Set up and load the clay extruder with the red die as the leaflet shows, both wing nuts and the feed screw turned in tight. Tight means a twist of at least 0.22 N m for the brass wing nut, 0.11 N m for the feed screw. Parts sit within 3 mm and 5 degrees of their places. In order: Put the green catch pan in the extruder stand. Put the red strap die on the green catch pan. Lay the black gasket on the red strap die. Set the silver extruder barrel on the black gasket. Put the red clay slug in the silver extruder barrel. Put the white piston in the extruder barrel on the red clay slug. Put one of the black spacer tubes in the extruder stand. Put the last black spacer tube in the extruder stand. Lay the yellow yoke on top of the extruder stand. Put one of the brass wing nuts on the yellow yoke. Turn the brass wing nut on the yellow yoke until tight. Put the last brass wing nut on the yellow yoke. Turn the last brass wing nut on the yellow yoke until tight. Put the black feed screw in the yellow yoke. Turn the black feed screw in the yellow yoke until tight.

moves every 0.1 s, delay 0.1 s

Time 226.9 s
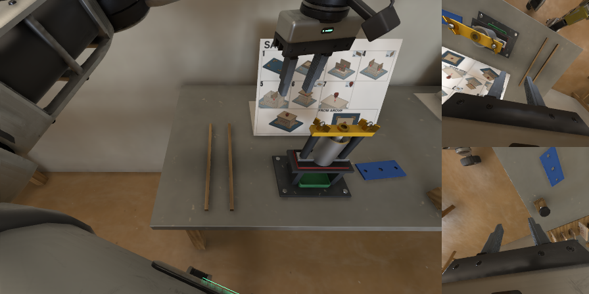C552 R622566283519598493529501596053e626515216 L533556330500600500402500479040e462514325 E520552

R538528524502490505507 L455494517
R536530523502491506500 L456496517e459492498
R535532523502491506503 L456496517e458491495
R534535522502490506500 L455498517e462499495
R530536520501490506500 L455501517e463505494
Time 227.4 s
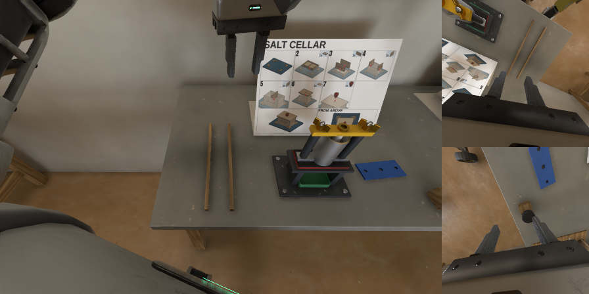C552 R643583296508600498512501599070e626517226 L508552339500600500402500479040e439512325 E520552

R522535515501493505500 L456506517e466507493
R513530510501495503500 L459510516e469508492
R506518505 L469516511
L481518507
L491512503
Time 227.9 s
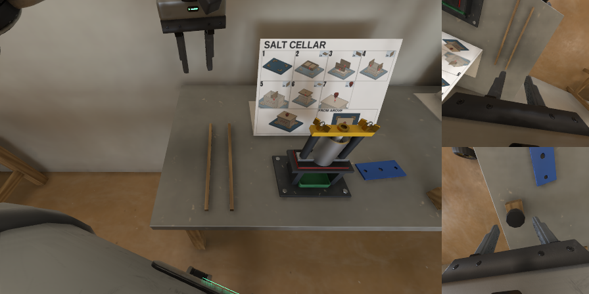C552 R654599302500600500500500600070e623525240 L486557348500600499402500479040e421516321 E520552

L497504501
hold
hold
hold
R500511500
R500523499
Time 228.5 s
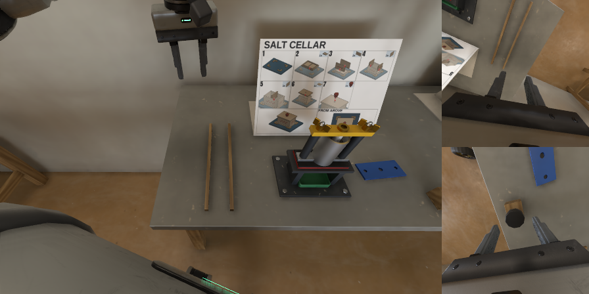C552 R654599302500600500500500600070e623525240 L483560349500600499402499479040e419518320 E520552

R500526499
R500522500
R500513500
hold
hold
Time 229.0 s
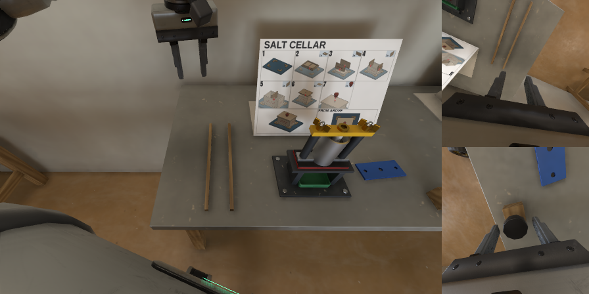C552 R654610302500600500500500600070e623530242 L483560349500600500402499479040e419518320 E520552

R500500500500500500460
R500500500500500500460
R500500500500500500460
R500500500500500500490
R500500500500500500490
R500500500500500500490
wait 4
R500485500
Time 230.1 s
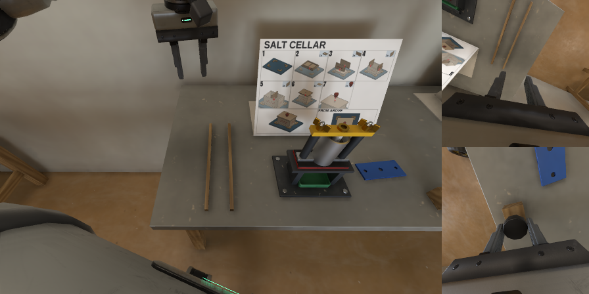C552 R654610302500600500500500600046e623530242 L483560349500600500402499479040e419518320 E520552

R500469501
R498457502
R493452504
R485453509
R477457513
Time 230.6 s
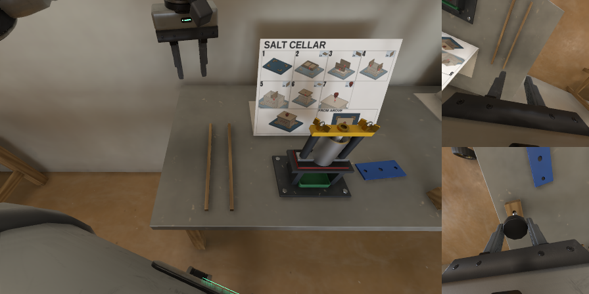C552 R652593303500600500500500600046e624523238 L483560349500600499402499479040e419518320 E520552

R470462517e495480506
R466466518
R462470518
R460472517
R458474516
